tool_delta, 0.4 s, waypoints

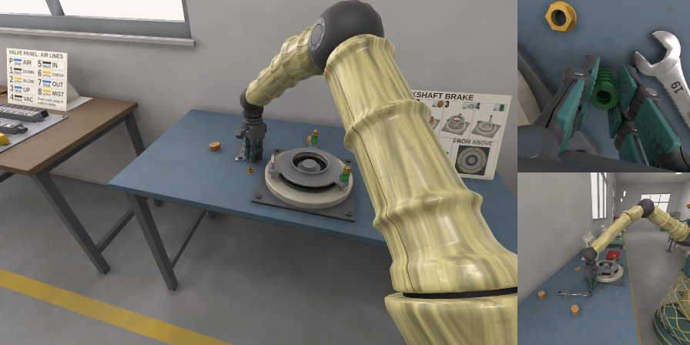R -18 578 838, 1 100 0, -51 0 86, 21. Base. Camera 608, 0 62 78, 100 0 0

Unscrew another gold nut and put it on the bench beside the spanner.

R500500502500500500514
